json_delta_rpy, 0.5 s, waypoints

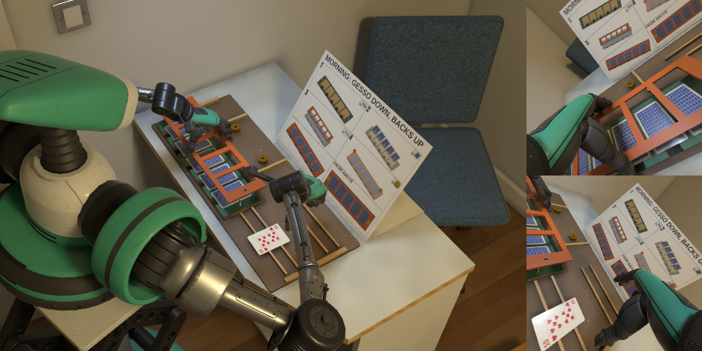R 468 -183 901, 1 0 -100, 97 23 1, 96, tips 15 -12 123, 24 106 124, 6 106 125, -10 40 66, -21 39 59. L 509 160 850, -2 -5 -100, -96 29 0, 96, tips 15 16 122, 20 -108 123, 4 -105 126, -12 -106 122, -28 -100 104. Base. Camera -325 -750 2099, 51 44 -74, 66 -75 1

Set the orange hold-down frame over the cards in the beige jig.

{"right": {"position": {"x": 0.4, "y": 0.0, "z": 0.0}, "thumb": {"thumb_x": 0.0, "thumb_y": -0.1, "thumb_z": 0.0}, "index": {"index_x": -0.3, "index_y": -0.7, "index_z": 0.4}, "middle": {"middle_x": 0.0, "middle_y": 0.1, "middle_z": 0.4}, "ring": {"ring_x": 0.0, "ring_y": 0.0, "ring_z": -0.1}, "little": {"little_x": -0.7, "little_y": -0.6, "little_z": -0.2}}, "left": {"position": {"x": -14.2, "y": 4.4, "z": -6.4}, "rotation": {"roll": 0.0, "pitch": 0.3, "yaw": -0.1}, "grip": 0.96, "thumb": {"thumb_x": -0.5, "thumb_y": -16.2, "thumb_z": 4.1}, "index": {"index_x": 0.3, "index_y": 8.9, "index_z": 2.9}, "middle": {"middle_x": 0.1, "middle_y": 4.8, "middle_z": 0.4}, "ring": {"ring_x": 0.3, "ring_y": 1.2, "ring_z": 0.3}}, "base": {"forward": 0.2, "left": 0.0, "turn_left": 0.0}}
